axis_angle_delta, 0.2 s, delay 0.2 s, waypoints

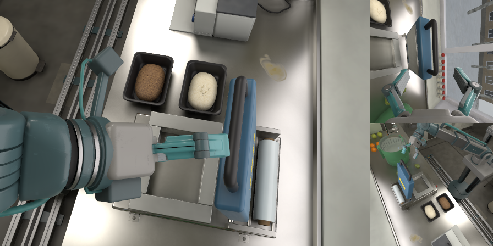R 821 -122 475, 70 34 -63, 67 0 74, 96. Camera 821 -218 812, -5 36 -93, 98 18 2

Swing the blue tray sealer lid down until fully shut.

position: 2.8 1.5 -1.0; rotation: -0.25 -0.30 -0.92 0.1; gripper: 5.8
